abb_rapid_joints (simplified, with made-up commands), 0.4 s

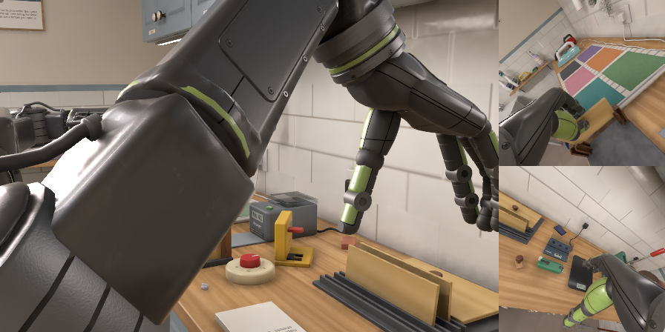R joints 104 84 -65 113 -98 98 -141, 395 -424 293, -1 0 -100, 97 -26 -1, 96, tips 15 -12 123, 21 106 124, 4 106 125, -13 107 122, -28 104 102. L joints 96 75 -92 109 50 -105 108, 447 489 141, 9 10 -99, -19 -98 -11, 0, tips 15 -39 124, 20 -54 126, 4 -53 125, -13 -50 121, -27 -49 109. Torso joints 437. Base. Camera 91 -719 406, 44 88 -17, 89 -45 -1
T_ROB_R: MoveAbsJ [104.2,84.3,-64.8,113.2,-98.4,98.4,-140.6], v10, fine, tool0;
T_ROB_R: g_MoveTo 96.0;
T_ROB_R: Set_thumb [14.9,-12.0,123.1];
T_ROB_R: Set_index [21.1,105.6,124.2];
T_ROB_R: Set_middle [3.9,106.3,125.3];
T_ROB_R: Set_ring [-12.5,106.7,121.6];
T_ROB_R: Set_little [-28.2,104.4,102.2];
T_ROB_L: MoveAbsJ [96.1,74.8,-92.2,109.3,50.1,-105.3,107.5], v10, fine, tool0;
T_ROB_L: g_MoveTo 0.0;
T_ROB_L: Set_thumb [14.8,-38.7,123.9];
T_ROB_L: Set_index [20.2,-54.3,125.8];
T_ROB_L: Set_middle [4.2,-52.9,125.4];
T_ROB_L: Set_ring [-13.2,-49.6,121.1];
T_ROB_L: Set_little [-27.2,-49.4,108.8];
Set_torso [437.3];
Set_base [0.0,0.0,0.0];

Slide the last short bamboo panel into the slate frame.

T_ROB_L: MoveAbsJ [94.8,74.9,-92.6,109.5,49.5,-104.2,108.5], v30, fine, tool0;
T_ROB_L: Set_thumb [9.6,-69.1,108.8];
T_ROB_L: Set_index [19.4,-32.5,115.0];
T_ROB_L: Set_middle [4.4,-48.9,123.7];
T_ROB_L: Set_ring [-11.7,-43.5,117.8];
T_ROB_L: Set_little [-27.1,-49.2,108.7];
Set_base [0.1,0.1,0.0];
